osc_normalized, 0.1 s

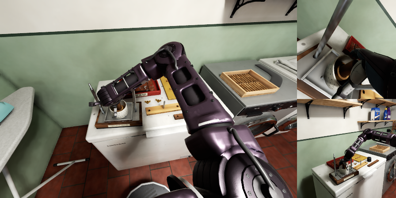R 545 -87 98, 0 0 -100, 90 -43 0, 81, tips 12 -27 93, 18 105 94, 3 106 95, -11 106 92, -24 99 77. Base. Head -30 46. Camera 121 -42 571, 59 -35 -73, -50 -86 0

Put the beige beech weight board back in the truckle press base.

[0.001, -0.001, 0.079, 0.000, 0.000, 0.000, -1.00, 0.003, 0.022, 0.014, 0.000, -0.034, 0.025, 0.000, -0.037, 0.025, -0.001, -0.035, 0.025, 0.004, -0.037, 0.031, 0.000, 0.000, 0.000, 0.000, 0.000]
